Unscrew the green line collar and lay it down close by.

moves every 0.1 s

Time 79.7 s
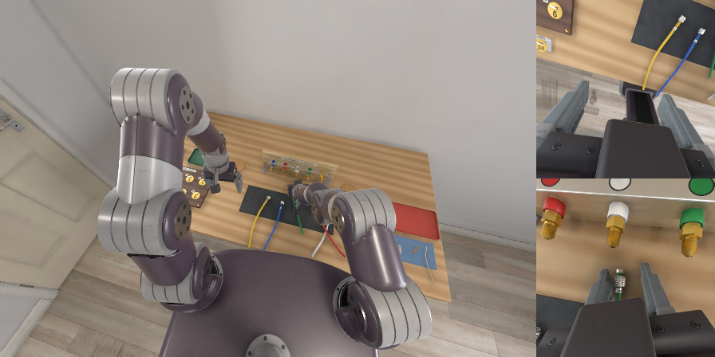C557 R532733389497576564600500505040e542633312 L462669348500600500599500486094e461552313

R501484486
R501474478
R502467471
R502462468
R502461466
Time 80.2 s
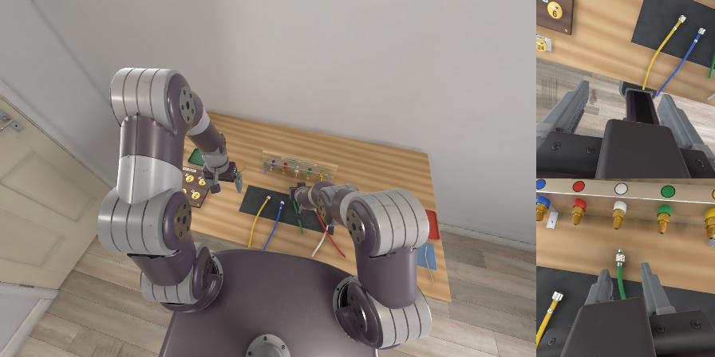C557 R533718375497576565600500505040e542616305 L462669349500600500599500486094e461552313

R502464468
R501470473
R501482483e498481496 Le500498504
R501493494e497484515 Le500498503
hold
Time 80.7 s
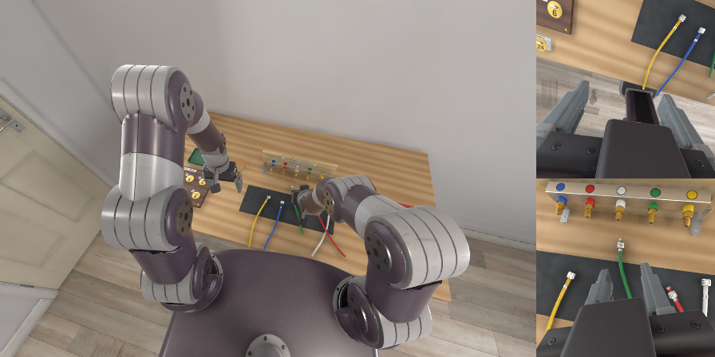C557 R534707367497576564600500506040e542600302 L462669349500600501599500486094e461551315

hold
hold
hold
hold
R500499498
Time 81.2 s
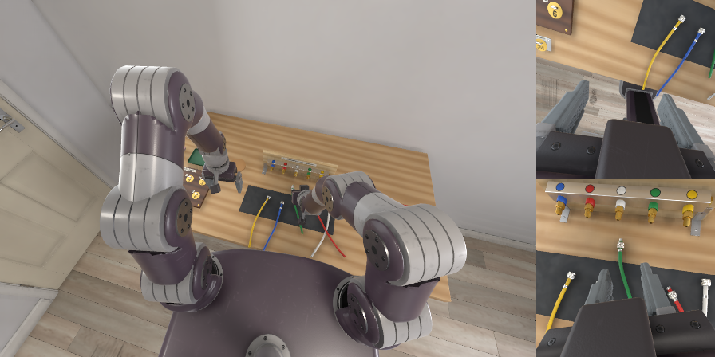C557 R534707366497576564600500505040e541599303 L462669349500600501599500486094e461551314

hold
R500499499
hold
hold
hold
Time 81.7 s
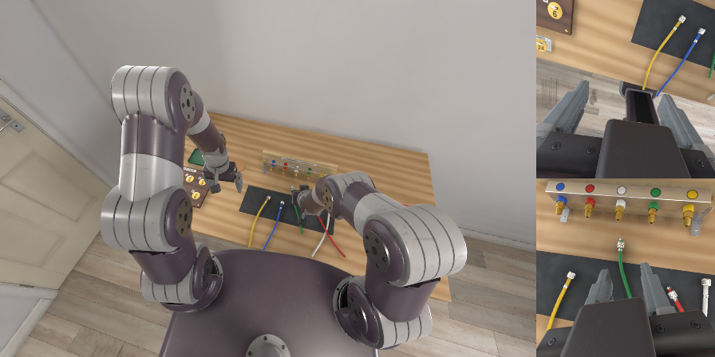C557 R533707366497576564600500505040e541599303 L462669349500600500599500486094e461551314

hold
hold
hold
hold
hold
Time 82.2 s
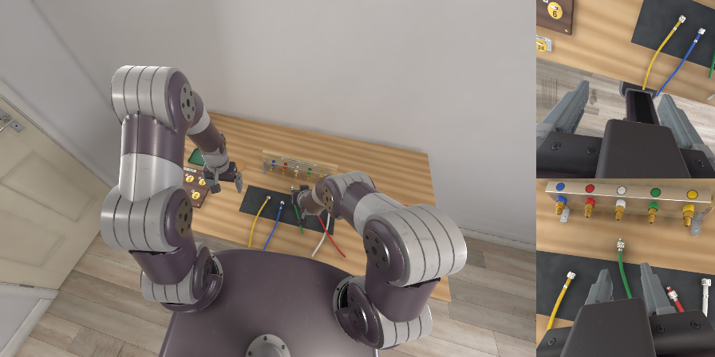C557 R533707366497576564600500505040e541599303 L462669349500600500599500486094e461551314

done
